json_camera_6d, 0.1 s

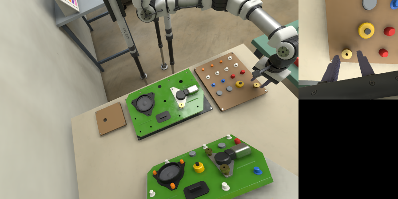R 522 -83 656, 20 39 90, -58 -69 43, 40. Base. Camera 705, -20 -39 -90
{"arm": {"position": [0.522, -0.083, 0.656], "rotation": [-0.793, 0.603, -0.091, -0.577, -0.694, 0.432], "gripper": 0.040}, "base": [0.000, 0.000, 0.000]}

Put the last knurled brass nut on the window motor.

{"arm": {"position": [0.525, -0.074, 0.669], "rotation": [-0.793, 0.602, -0.090, -0.576, -0.694, 0.432], "gripper": 0.040}, "base": [0.000, 0.000, 0.000]}
